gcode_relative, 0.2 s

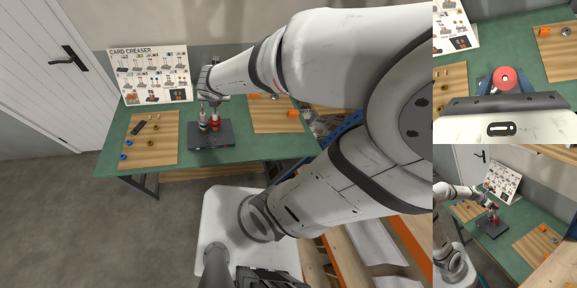R 466 205 238, 64 3 -77, 6 -100 1, 52. Base. Camera -8 156 646, 53 5 -85, 9 -100 0

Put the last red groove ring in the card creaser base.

G91 G1 X-0.1 Y-0.2 Z-14.5 A0.0 B0.0 C0.0 S42.4
